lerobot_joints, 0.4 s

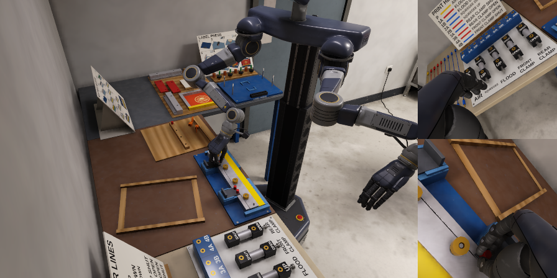R joints 32 60 -118 99 18 -75 100, 430 -81 58, -6 0 -100, 99 -16 -6, 2, tips 14 38 123, 23 52 124, 6 60 125, -10 43 56, -22 42 51. L joints 26 87 90 72 -54 -107 -115, 402 560 273, 0 0 -100, -92 38 0, 96, tips 15 12 123, 21 -106 124, 4 -106 125, -13 -107 122, -28 -104 102. Torso joints 733. Base. Camera 1257 632 1014, -58 -55 -60, -68 73 -1
{"right_j1.pos": 31.9, "right_j2.pos": 59.6, "right_j3.pos": -118.2, "right_j4.pos": 98.5, "right_j5.pos": 18.2, "right_j6.pos": -74.7, "right_j7.pos": 100.4, "right_grip.pos": 3, "right_thumb_x.pos": 14.3, "right_thumb_y.pos": 38.4, "right_thumb_z.pos": 123.2, "right_index_x.pos": 23.5, "right_index_y.pos": 51.9, "right_index_z.pos": 124.0, "right_middle_x.pos": 6.2, "right_middle_y.pos": 59.8, "right_middle_z.pos": 124.7, "right_ring_x.pos": -10.2, "right_ring_y.pos": 42.8, "right_ring_z.pos": 55.8, "right_little_x.pos": -22.1, "right_little_y.pos": 42.2, "right_little_z.pos": 50.7, "left_j1.pos": 25.7, "left_j2.pos": 86.8, "left_j3.pos": 90.1, "left_j4.pos": 71.7, "left_j5.pos": -54.1, "left_j6.pos": -106.8, "left_j7.pos": -115.4, "left_grip.pos": 100, "left_thumb_x.pos": 15.1, "left_thumb_y.pos": 12.0, "left_thumb_z.pos": 123.1, "left_index_x.pos": 21.1, "left_index_y.pos": -105.7, "left_index_z.pos": 124.2, "left_middle_x.pos": 4.0, "left_middle_y.pos": -106.2, "left_middle_z.pos": 125.3, "left_ring_x.pos": -12.5, "left_ring_y.pos": -106.9, "left_ring_z.pos": 121.5, "left_little_x.pos": -28.1, "left_little_y.pos": -104.4, "left_little_z.pos": 102.2, "t1.pos": 733.2, "forward.pos": 0.0, "left.pos": 0.0, "turn_left.pos": 0.0}

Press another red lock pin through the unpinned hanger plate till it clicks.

{"right_j1.pos": 32.1, "right_j2.pos": 59.5, "right_j3.pos": -118.3, "right_j4.pos": 98.7, "right_j5.pos": 18.2, "right_j6.pos": -74.6, "right_j7.pos": 100.5, "right_grip.pos": 17, "right_thumb_x.pos": 14.3, "right_thumb_y.pos": 30.3, "right_thumb_z.pos": 124.1, "right_index_x.pos": 24.0, "right_index_y.pos": 63.0, "right_index_z.pos": 124.7, "right_middle_x.pos": 7.0, "right_middle_y.pos": 67.1, "right_middle_z.pos": 125.2, "right_ring_x.pos": -10.2, "right_ring_y.pos": 40.8, "right_ring_z.pos": 59.8, "right_little_x.pos": -22.1, "right_little_y.pos": 40.2, "right_little_z.pos": 53.7, "left_j1.pos": 25.7, "left_j2.pos": 86.7, "left_j3.pos": 90.1, "left_j4.pos": 71.8, "left_j5.pos": -54.1, "left_j6.pos": -106.8, "left_j7.pos": -115.5, "left_grip.pos": 100, "left_thumb_x.pos": 15.1, "left_thumb_y.pos": 12.0, "left_thumb_z.pos": 123.1, "left_index_x.pos": 21.1, "left_index_y.pos": -105.6, "left_index_z.pos": 124.2, "left_middle_x.pos": 4.0, "left_middle_y.pos": -106.2, "left_middle_z.pos": 125.3, "left_ring_x.pos": -12.5, "left_ring_y.pos": -106.9, "left_ring_z.pos": 121.5, "left_little_x.pos": -28.1, "left_little_y.pos": -104.4, "left_little_z.pos": 102.2, "t1.pos": 733.5, "forward.pos": 0.0, "left.pos": 0.0, "turn_left.pos": 0.0}
